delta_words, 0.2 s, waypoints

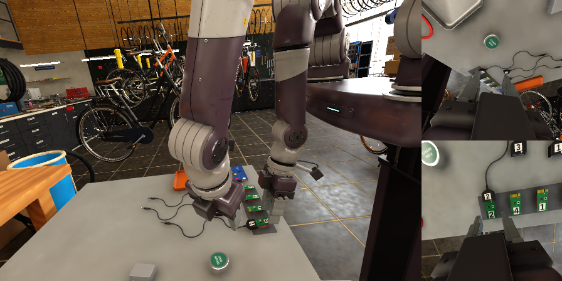R 126 369 452, -21 98 -2, -8 0 100, 44. L -1 286 352, 10 89 44, -81 -18 56, 50. Camera 412, -3 32 95, 100 9 0

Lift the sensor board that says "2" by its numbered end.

R left 6 down 13 tipaway 0 L right 0
